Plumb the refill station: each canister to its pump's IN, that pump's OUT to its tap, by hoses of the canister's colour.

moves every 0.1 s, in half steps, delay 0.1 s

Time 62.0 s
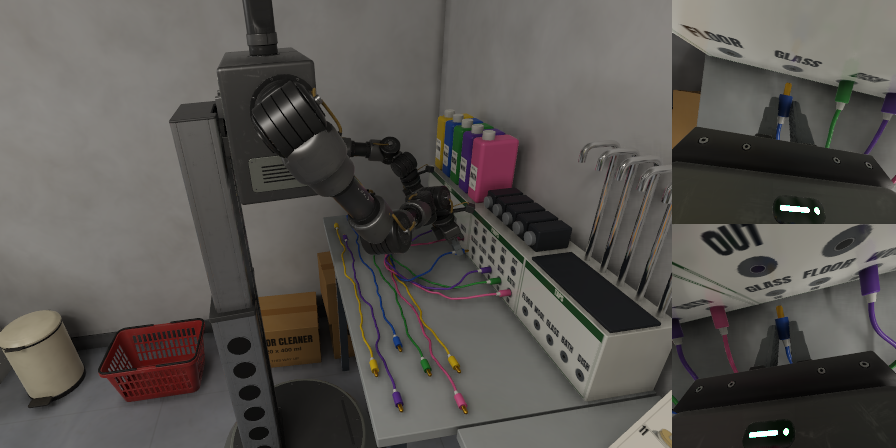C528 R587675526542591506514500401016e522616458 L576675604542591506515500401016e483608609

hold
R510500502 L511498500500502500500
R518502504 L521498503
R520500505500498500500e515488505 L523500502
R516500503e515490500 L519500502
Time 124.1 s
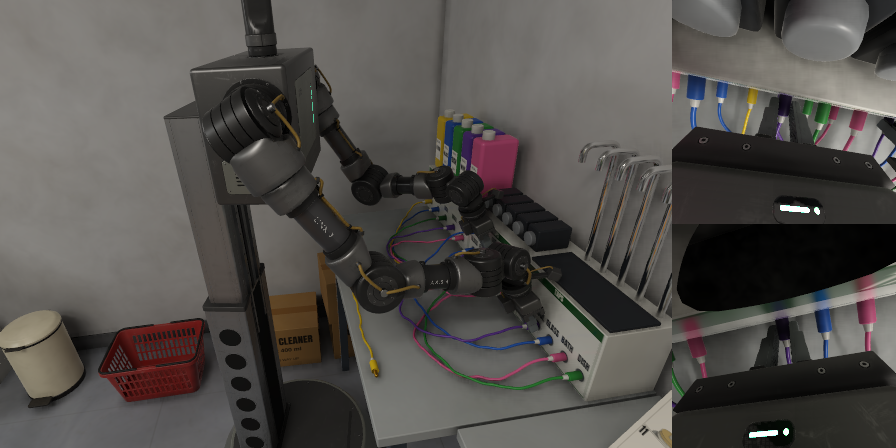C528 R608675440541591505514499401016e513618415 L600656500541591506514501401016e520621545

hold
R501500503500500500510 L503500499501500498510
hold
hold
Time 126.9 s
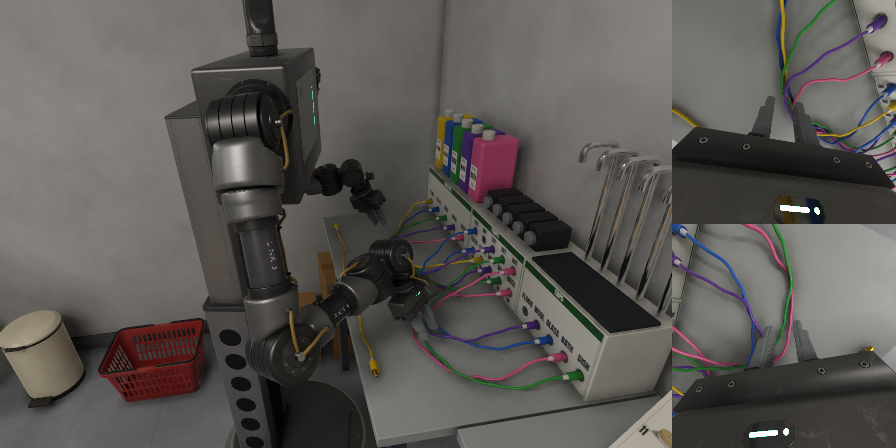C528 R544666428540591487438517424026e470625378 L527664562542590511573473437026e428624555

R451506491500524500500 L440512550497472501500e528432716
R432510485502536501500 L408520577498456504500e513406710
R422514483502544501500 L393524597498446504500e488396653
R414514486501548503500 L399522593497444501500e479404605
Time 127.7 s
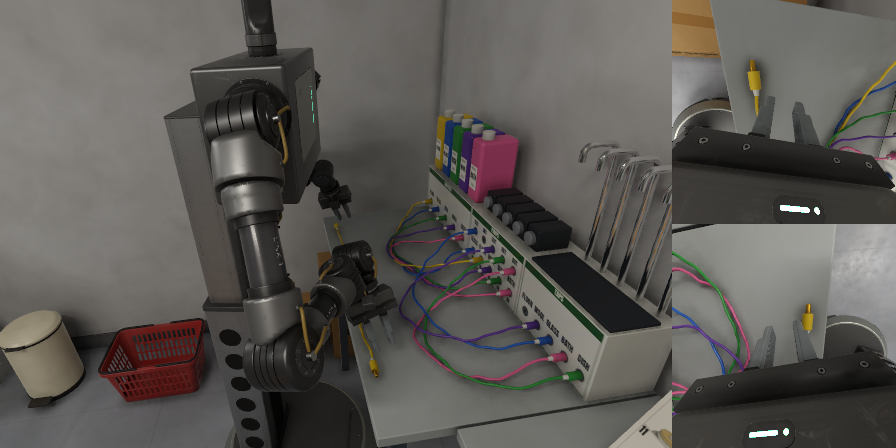C528 R517671423528591470407518467026e473619367 L495671590529591529596472492026e426593612

R471516496501532503500 L468516532500466500500e510488516
R485510500502522501500 L485512515500476500500e504504500
R494506499500512500500 L494508504500486500500e500508496
Le497504497
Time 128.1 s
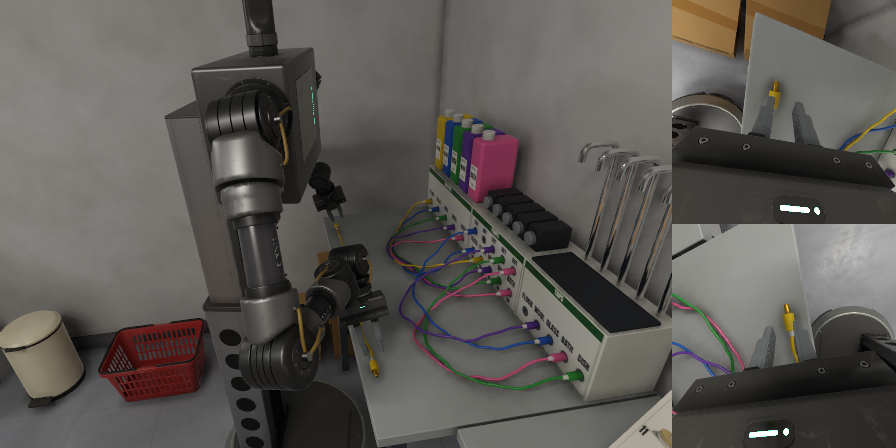C528 R511673422521591465402517487026e471620369 L490674596522591534595472514026e428588617

L500500500
hold
hold
hold
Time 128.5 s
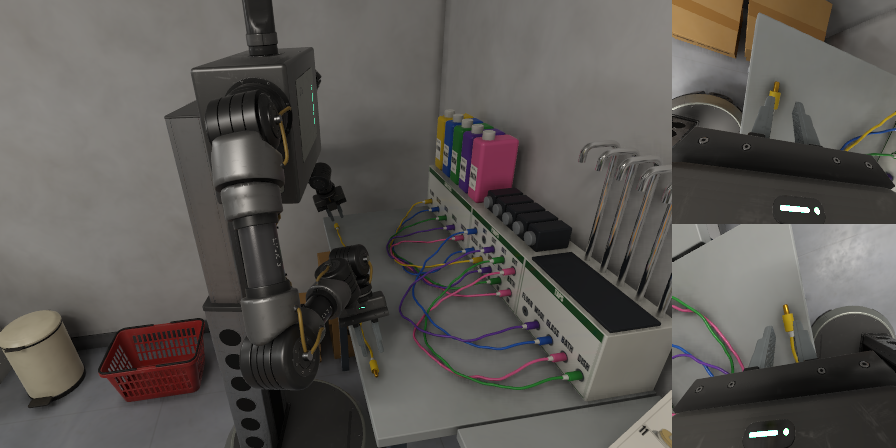C528 R511674422521591464402517487026e471620370 L490674596521591535595472514026e428589616

hold
L499498497
hold
hold
hold
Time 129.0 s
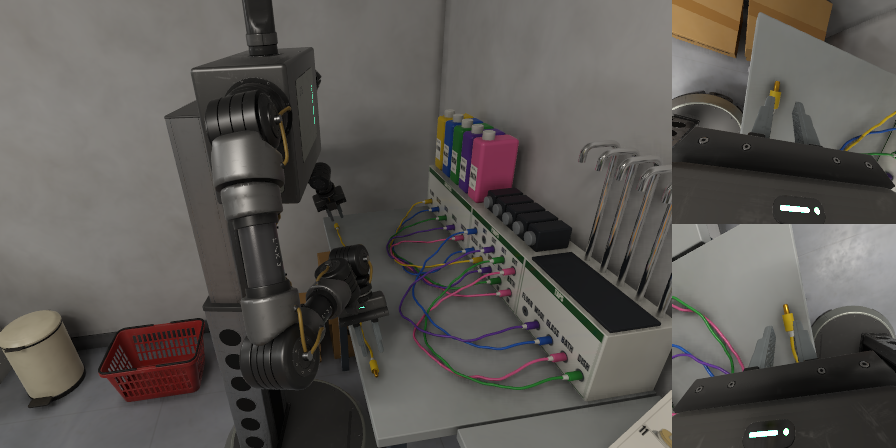C528 R511674422521591465402517487026e471620370 L490674595521591535595472515026e427589615

Le511498509
Le531494525
Le547492532
Le553492533
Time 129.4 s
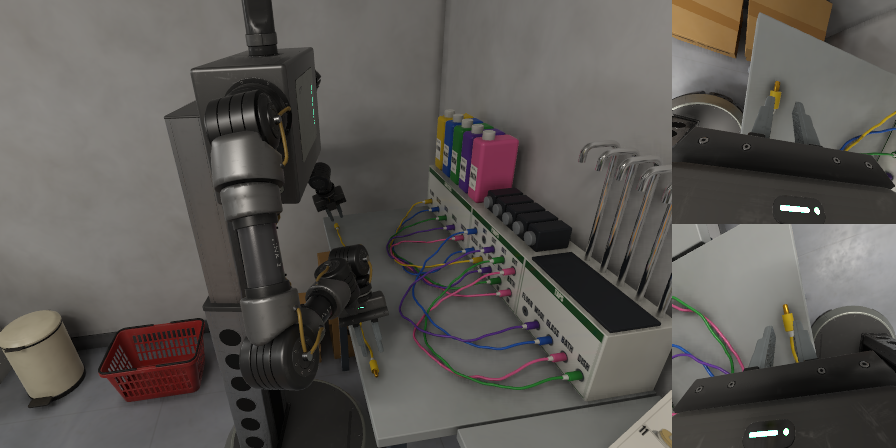C528 R511674422521591465402517487026e471620370 L489674595521591535595472514026e430589617

Le552494530
Le551496527
R501500498 L500500500501500503500e548500519
R502502496498500505500 L500502496503500512500e544514509
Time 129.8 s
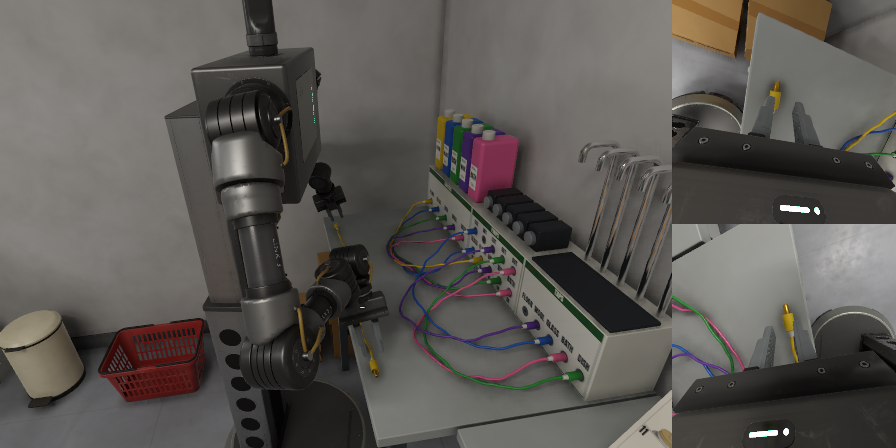C528 R511674422521591465402517487026e471620370 L490674596522591535595472514026e440588623

R500506496494500513500 L498506495505498522500e576514517
R499510497493502516500 L498508499507496529500
R502510496493502516500 L498508504508496530500
R501516498493502515500 L495516498507496529500
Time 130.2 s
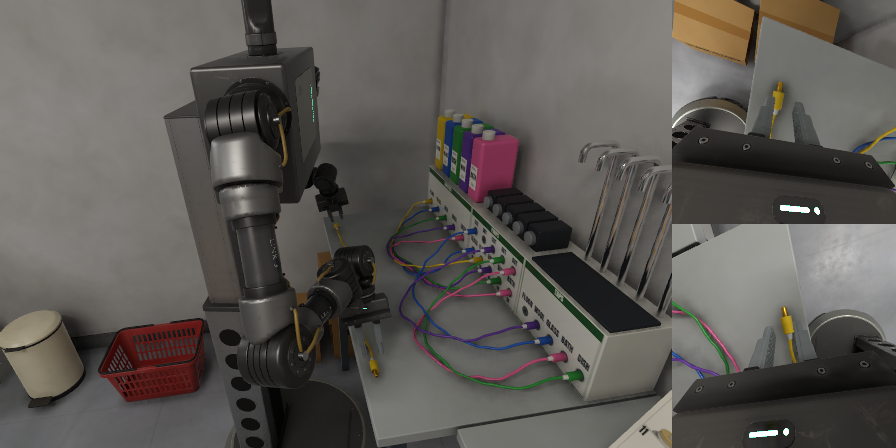C528 R511675421514591462401510487026e469622373 L490675596510592538598484515026e452590625

R498524495494500513500 L496524498506498525500
R499530497497500507500 L497532497504500515500
R501534498 L499534497
R500528500 L500528500
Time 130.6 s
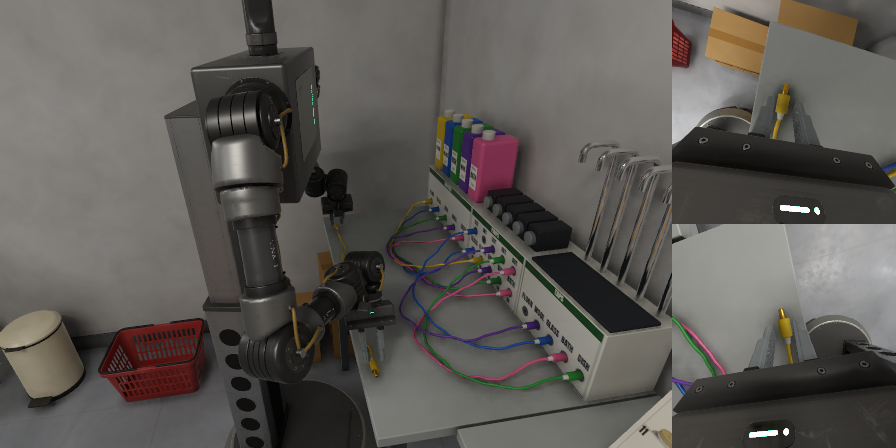C528 R512679421506591458401500488026e468625378 L489679595494591542599500516026e452598619

R500518500 L500518500
R499508502 L500510500
hold
R500500500
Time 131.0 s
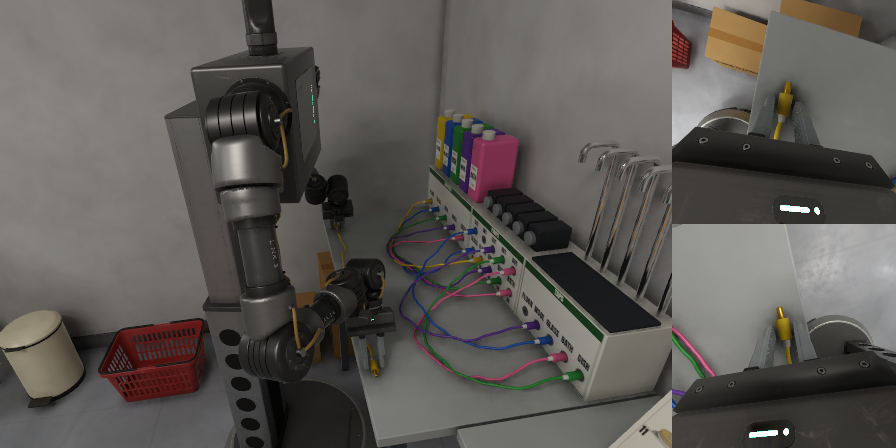C528 R512684421505591458401500488026e468625378 L489684595493591542599500516026e449603614

R501500498500500500474 L500500500500500500474
hold
hold
hold
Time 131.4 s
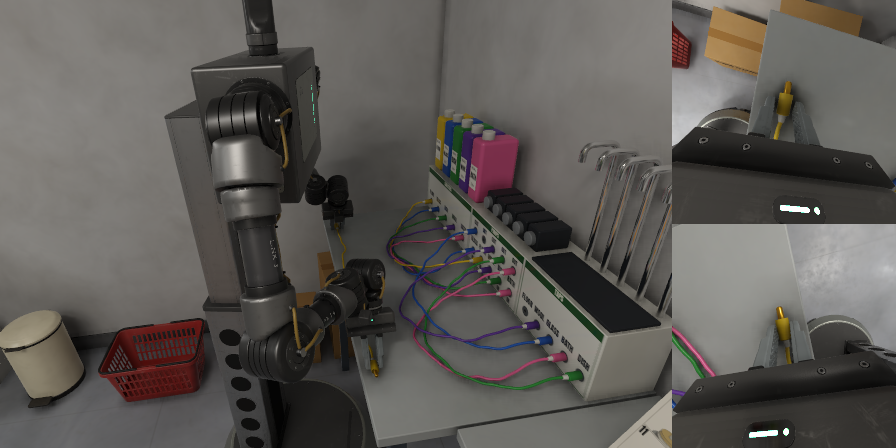C528 R512684421506591458401500488017e468625378 L489684595493591542599500516021e448603614

hold
hold
R509480504502488495500 L515478496501512494500e530466540
R519458506502476490500 L527454488501524487500e576428580
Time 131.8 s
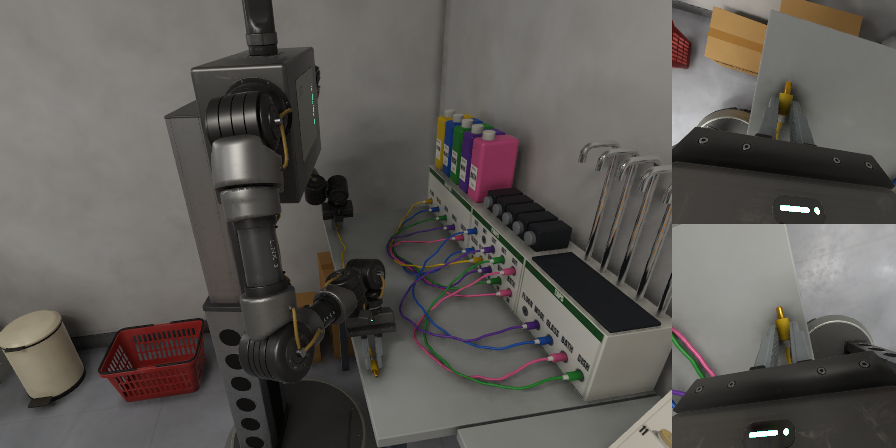C528 R512684421506591458401501487016e468625378 L489684595494591542599500515016e448603614

R527446508502470486500 L533440484500530485500e616400594
R545448512504464486500 L545440474497536488500e620408569
R569454518505454489500 L565442463496546489500
R587462521503446493500 L585446453496552494500
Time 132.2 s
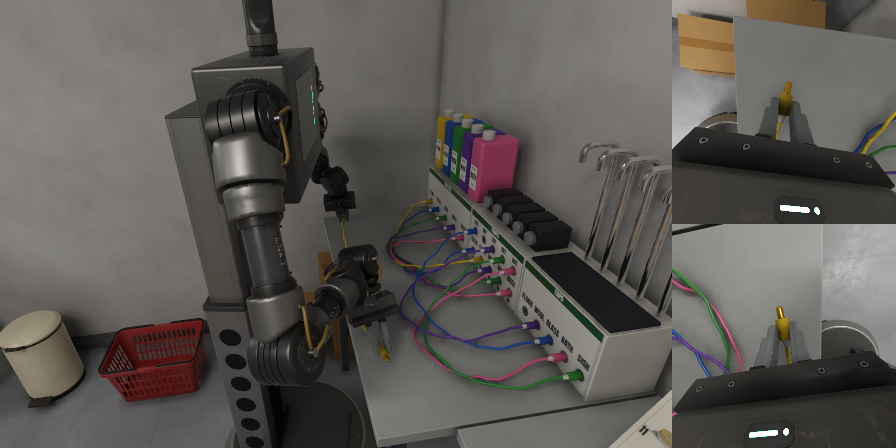C528 R519673423524590464407510464016e473622372 L498673592513590542599490491016e469586630

R595472523502446495500 L595456449497554497500
R596480526502448496500 L598466448497552497500
R591486528501452498500 L603472452499548497500
R587492526500456500500 L596478451500544500500
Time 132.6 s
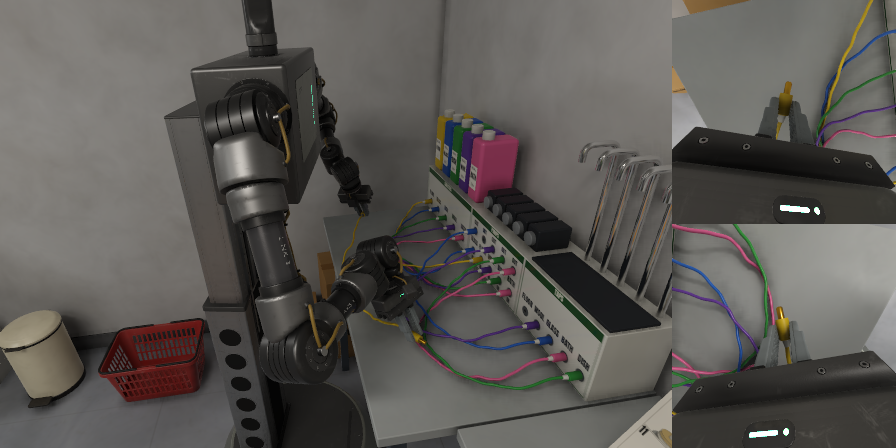C528 R538668428538590477427513433016e478621373 L517664582530590532589486456016e479583631

R591492528500456500500 L601480447500546500500e507578450
R592492528500454500500 L607478438501546498500e516588435
R591496528498454499500 L606478429503544499500
R586498528497456501500 L604480424504544500500
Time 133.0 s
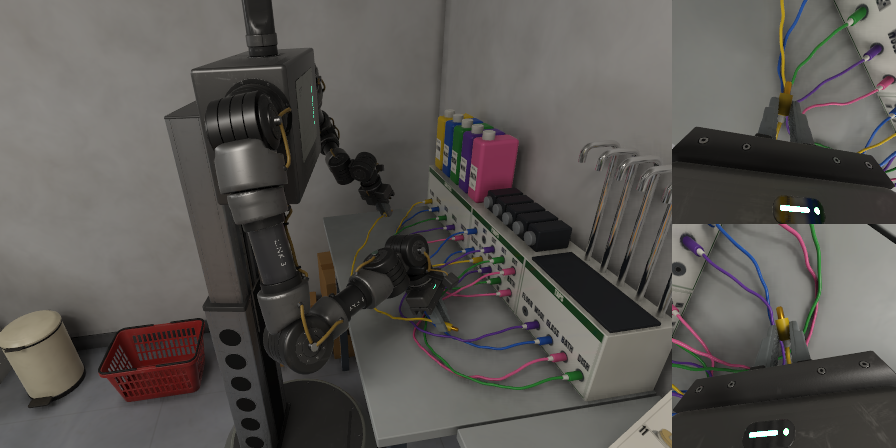C528 R557666434542590490452513413016e476628386 L537660570537590521571487431016e479599621

R581498530496460500500 L599480415504542502500
R574500531496464500500 L591482409505538502500
R570502529494466499500 L585482402505534502500
R564504529495468502500 L580484400505532502500
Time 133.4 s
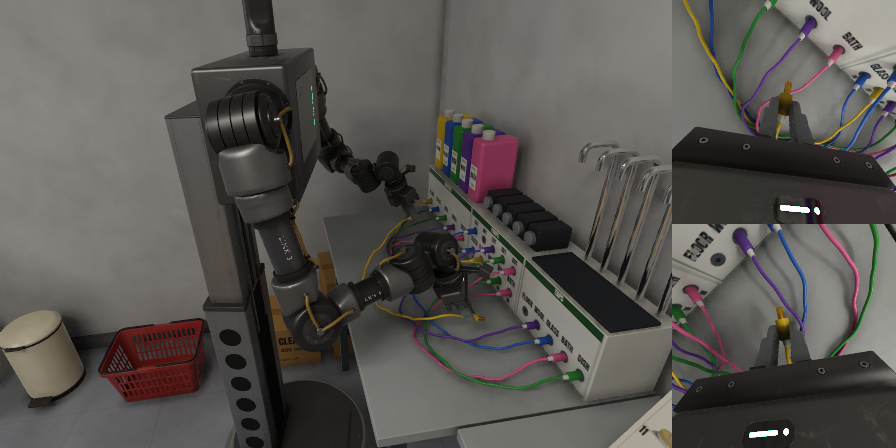C528 R573666440544590499478510403016e480631404 L557656552541590513549491413016e489614603

R559504529493472501500 L575484396505530502500
R555504529493474501500 L571486396505528502500
R555508529494474499500 L572490394505526502500
R553514528494474499500 L570496398505524502500
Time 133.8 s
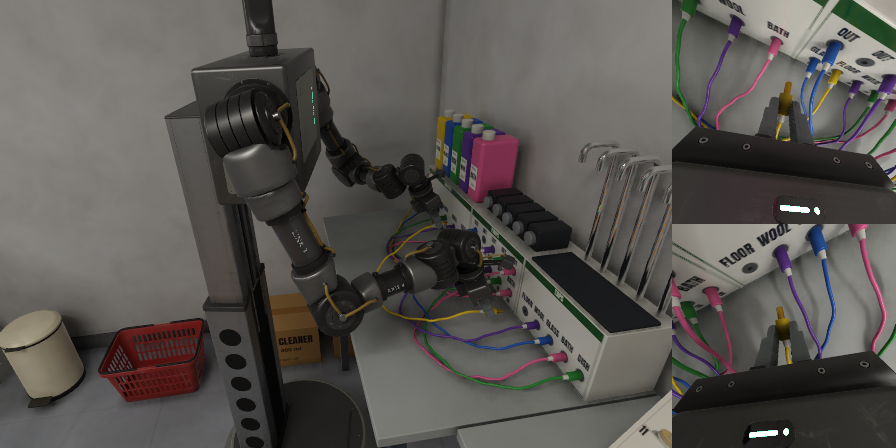C528 R585667446542591503498505400016e492629411 L573653531541591508530495405016e504621584

R552522526494478499500 L565504409506522501500
R547526521494482499500 L557514427504518500500
R535528516498488499500 L543520453503512499500
R522524510498494499500 L525522478501506498500
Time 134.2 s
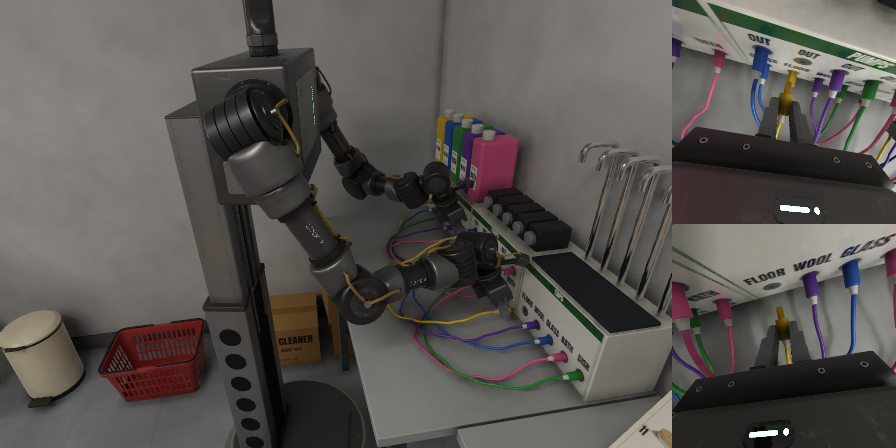C528 R596672451542591506513500401016e503624413 L586655514541591506516500401016e512623563

R509514504 L511514496
L502506501
L499500502500500500500
hold
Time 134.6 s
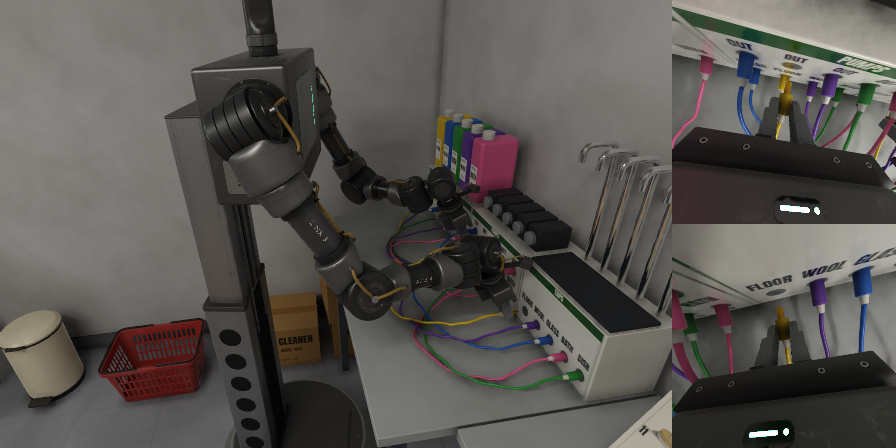C528 R598675452542591506514500401016e506622414 L588657512542591506514500401016e511625557

hold
hold
hold
hold
R510500502502500501500 L514500502
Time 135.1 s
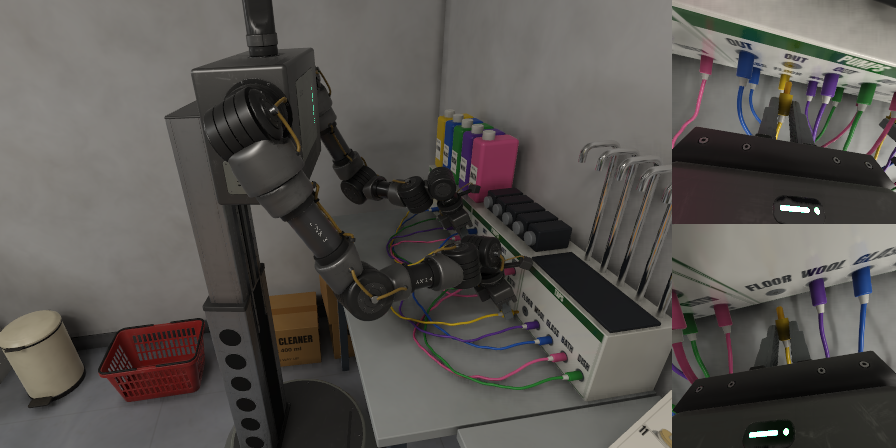C528 R598675452542591506514500401016e506622414 L588657512542591506514500401016e511625557

R520502505 L526500505500498500500
R523502504 L525500503
R521500503 L520500505
R514498502 L514500502
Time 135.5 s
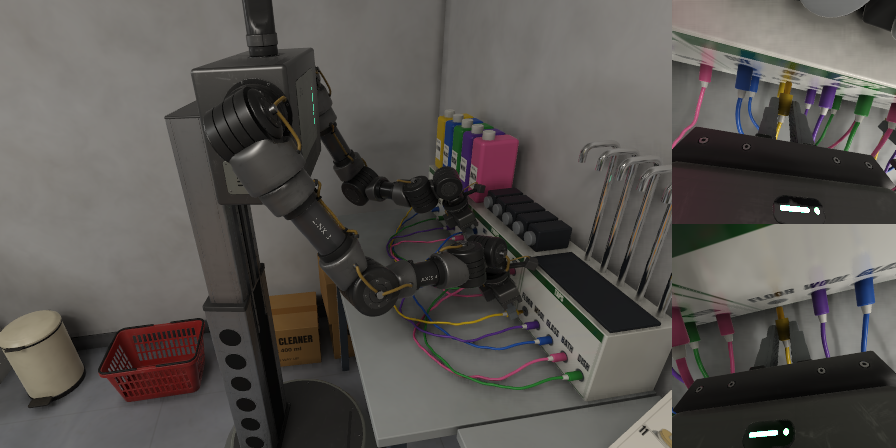C528 R601675452542591506514500401016e509621415 L592657513541591506515500401016e512625554

R514498504 L514498502
R514498502 L514498502
R519500502 L521498503
R527500503 L527498503
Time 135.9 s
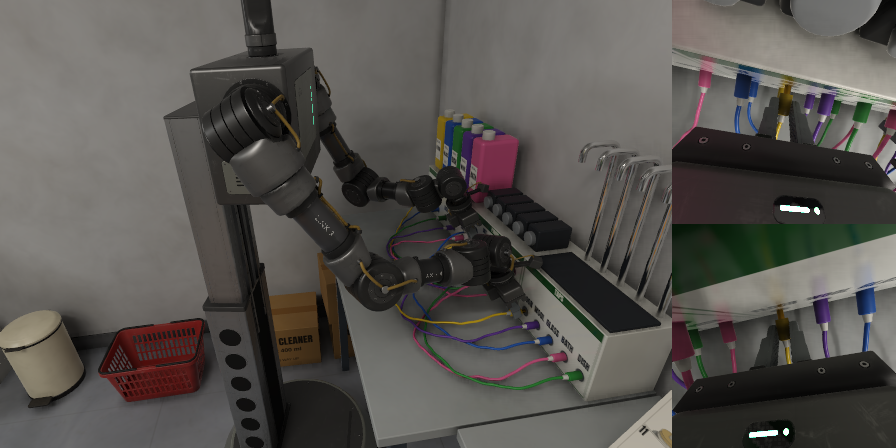C528 R603675453541591506514500401016e512619416 L594657513541591506515500401016e512625551

R532500506 L533498504
R532500506 L535498505
R537500506 L540500505
R533500504 L533500504
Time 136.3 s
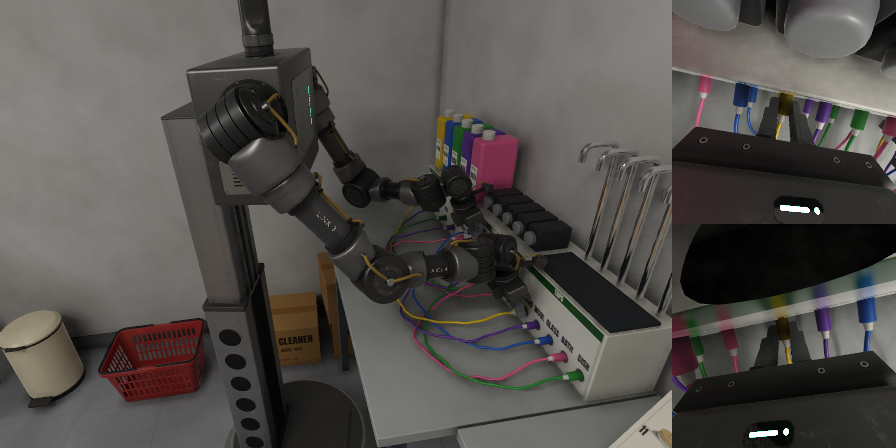C528 R606675453540591506514500401017e516616418 L597657514539592506515500401016e514624547

R527500503 L531500505
R514500502 L519500502
R502500501e484510482 L506500501
R500500500 L503500499
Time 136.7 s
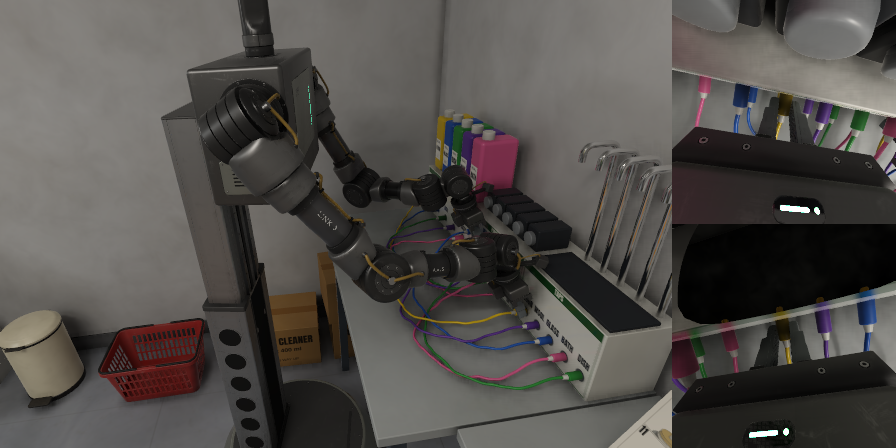C528 R606675453540591506514500401016e516616419 L597657514540592506515500401016e514624547

R500500500
hold
hold
L500500500500500500500
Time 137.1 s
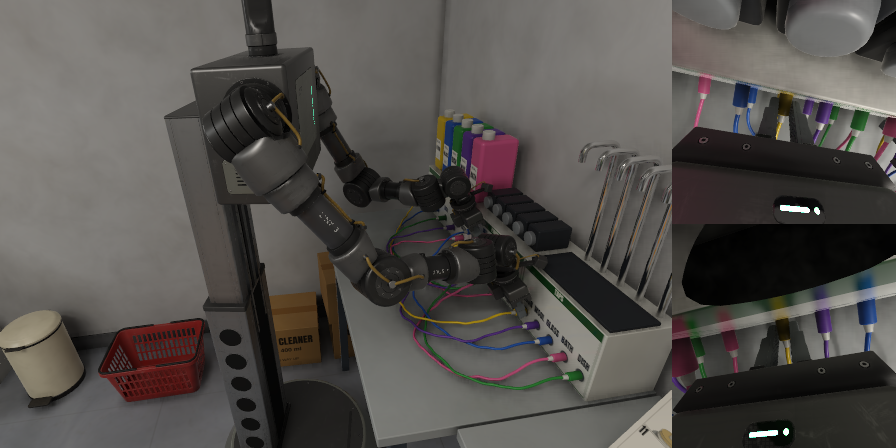C528 R606675453542591506514500401016e515616417 L597657514541591506515500401016e513624549

hold
hold
hold
R500500500500500500510 L500500500500500500510
hold
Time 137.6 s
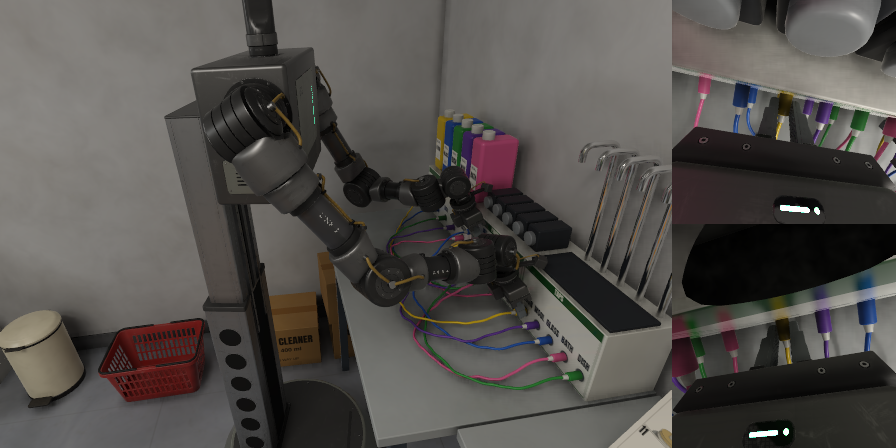C528 R606675453542591506514500401016e515617416 L597657514541591506515500401016e513624549

hold
hold
R496492500 L498492499
R487472499 L490470498501500498500
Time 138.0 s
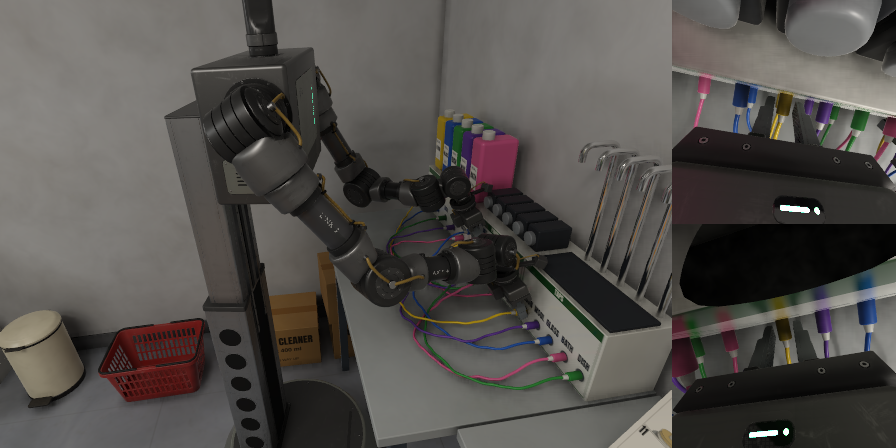C528 R606675453542591506514500401026e515617417 L597657514541591506515500401026e513624549

R477458496 L480458500
R469454495501500498500 L470464508500500496500
R459450495501500494524 L458472516501500494524
R444438492501500492500 L440468521501500492500
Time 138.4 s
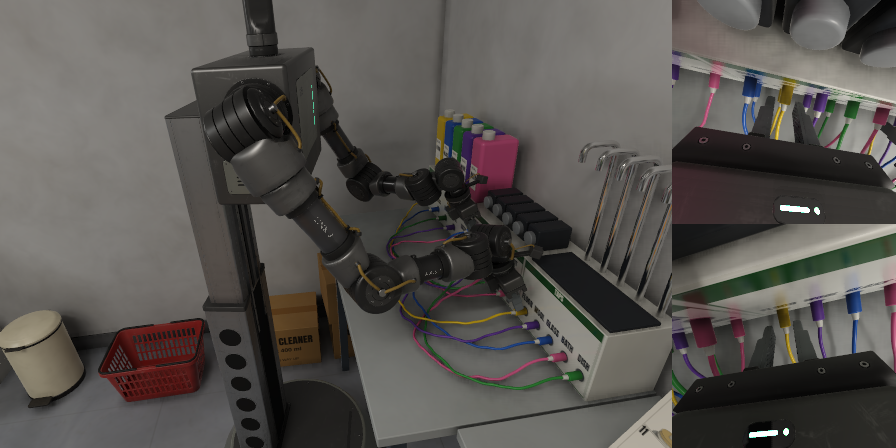C528 R601666452543590507515501401026e510619416 L593650515543590507515500401026e516622556

R430426490501500492500 L425464525501500492500
R422422489500500489500 L416468530501500492500
R422428487500500489500 L415476532501500492500
R429436488500500491500 L423480531500500491500
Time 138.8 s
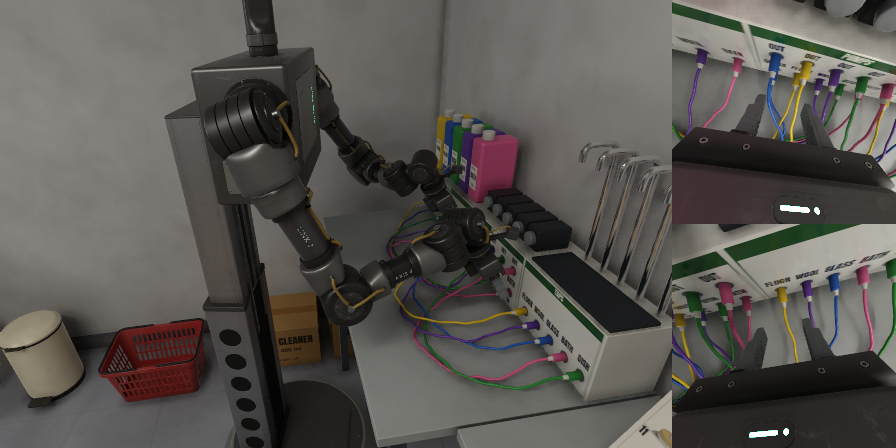C528 R587652450549587508515500401050e497627417 L578644520549587508515500401050e517617576

R441448491501500494500 L434486525501500494500
R457464494501500494500 L452492518500500496500
R475478497 L471496511
R488490497 L487498505501500498500
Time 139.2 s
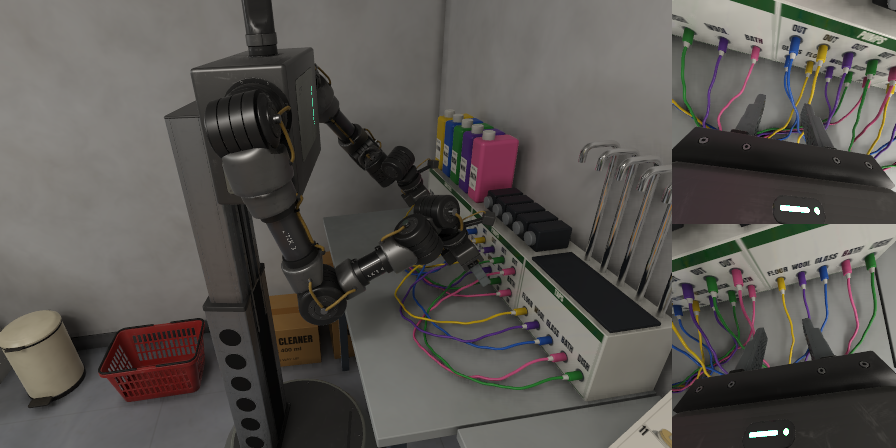C528 R576642449554584508515500401050e484631423 L565641525554584508515500401050e518609592

hold
hold
hold
hold
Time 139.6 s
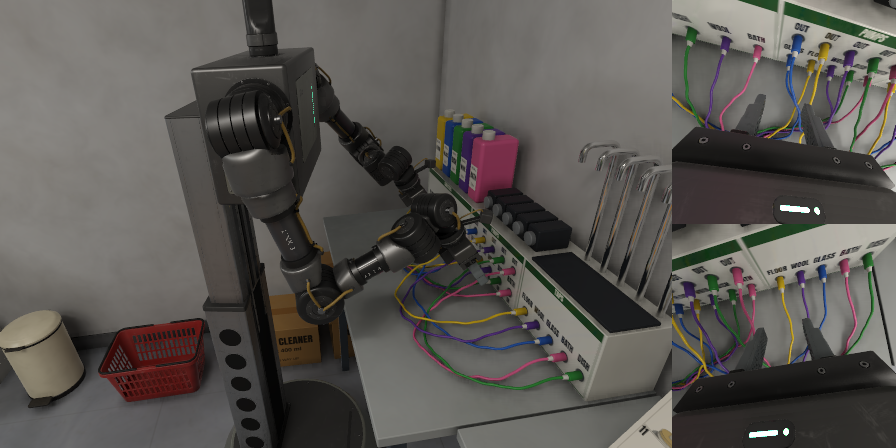C528 R575641448554584508515500401050e483631424 L565641525554584509515500401050e518607593

hold
hold
hold
hold
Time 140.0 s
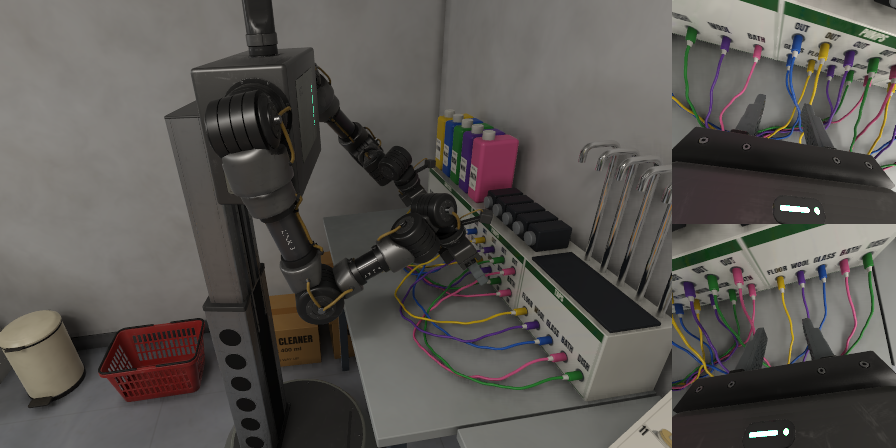C528 R575641448554584508515500401050e483631424 L564641525554584509515500401050e518608593

hold
hold
hold
hold
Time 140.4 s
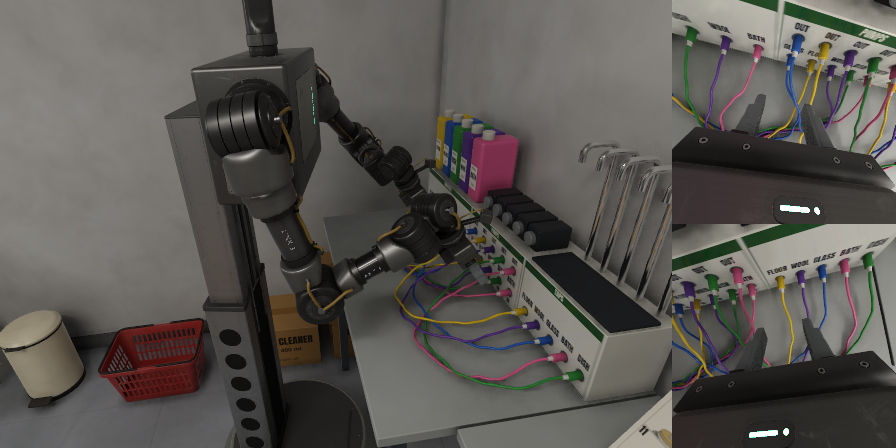C528 R575641448554584508515500401050e483631424 L564641525554584508515500401050e518608593

done
